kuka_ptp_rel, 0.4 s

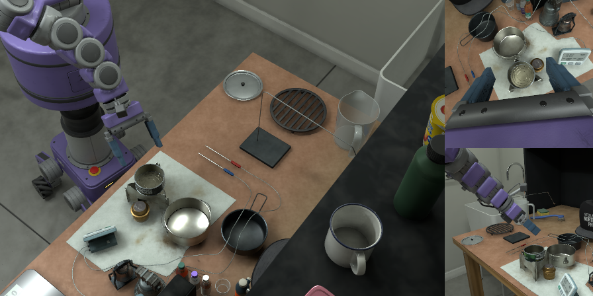R joints 10 9 33 35 29 -13 93, 568 -105 1074, 67 -7 -74, -13 -99 -3, 94. Torso joints 198. Base. Camera 1353 -549 2306, -43 40 -81, 66 75 2

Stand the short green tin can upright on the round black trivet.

PTP_REL {A1 -3.91, A2 2.30, A3 -3.90, A4 -0.29, A5 -6.47, A6 -1.03, A7 16.13}
SET_torso({t1 -1.3})
